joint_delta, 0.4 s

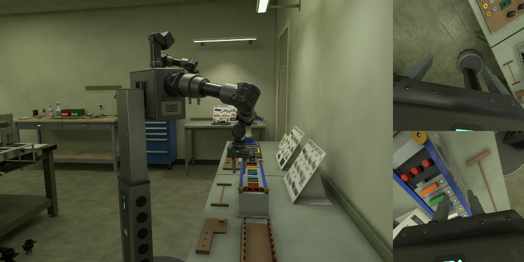R joints 57 79 -92 128 -65 -26 101, 277 -444 176, 0 0 -100, -55 84 0, 39. L joints 131 40 -130 101 -73 28 144, 520 361 478, 0 0 -100, 0 -100 0, 110. Torso joints 927. Base. Camera -685 -1577 605, 53 84 -15, 84 -54 -2

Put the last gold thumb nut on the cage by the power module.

R398670445521703491144500 B500500500
